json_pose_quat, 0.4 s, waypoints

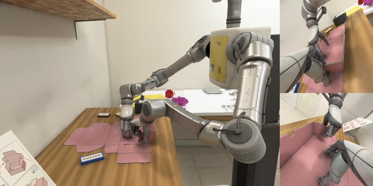R 583 12 18, -2 1 -100, 11 99 1, 78, tips 11 3 133, 25 97 136, 6 97 134, -11 99 131. L 528 138 30, 5 -6 -100, -55 83 -8, 3, tips 17 -34 120, 21 -58 116, 7 -48 75, -11 -44 66. Base. Camera 526 1009 489, -1 -97 -25, -100 2 -5
{"right": {"position": [0.583, 0.012, 0.018], "rotation": [0.010, -0.054, -0.998, -0.006], "gripper": 0.078, "thumb": [0.011, 0.003, 0.133], "index": [0.025, 0.097, 0.136], "middle": [0.006, 0.097, 0.134], "ring": [-0.011, 0.099, 0.131]}, "left": {"position": [0.528, 0.138, 0.030], "rotation": [0.016, -0.291, 0.956, -0.037], "gripper": 0.003, "thumb": [0.017, -0.034, 0.120], "index": [0.021, -0.058, 0.116], "middle": [0.007, -0.048, 0.075], "ring": [-0.011, -0.044, 0.066]}, "base": [0.000, 0.000, 0.000]}

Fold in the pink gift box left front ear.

{"right": {"position": [0.581, 0.011, 0.007], "rotation": [0.017, -0.053, -0.998, -0.009], "gripper": 0.076, "thumb": [0.011, 0.005, 0.134], "middle": [0.007, 0.097, 0.135]}, "left": {"position": [0.528, 0.100, 0.033], "rotation": [0.009, -0.149, 0.988, -0.043], "gripper": 0.014, "thumb": [0.016, -0.028, 0.123], "index": [0.018, -0.071, 0.123], "middle": [0.007, -0.047, 0.082], "ring": [-0.011, -0.043, 0.072]}}
